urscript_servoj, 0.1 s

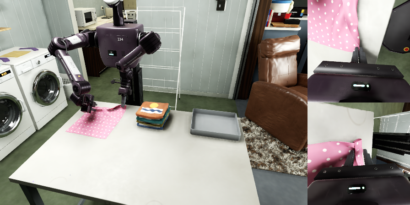R joints 96 8 -134 77 -72 56 57, 365 -105 828, -71 0 -71, -71 0 71, 28. L joints 104 14 -129 137 -59 -36 114, 307 74 830, 35 -9 -93, -94 0 -35, 2. Torso joints 701. Base. Camera 1370 522 1513, -84 -19 -51, -21 98 -1
servoj([1.6782, 0.1447, -2.3371, 1.3418, -1.2561, 0.9788, 1.0017]) # right
rq_move(191) # right
servoj([1.8189, 0.2505, -2.2544, 2.3976, -1.0292, -0.6234, 1.9931]) # left
rq_move(250) # left
set_torso([0.701])
set_base([0.000, 0.000, 0.0000])

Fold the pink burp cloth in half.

servoj([1.6721, 0.1501, -2.3238, 1.3552, -1.2536, 0.9651, 1.0174]) # right
rq_move(202) # right
servoj([1.8188, 0.2498, -2.2543, 2.3978, -1.0298, -0.6241, 1.9941]) # left
rq_move(247) # left
set_base([0.000, 0.000, -0.0003])
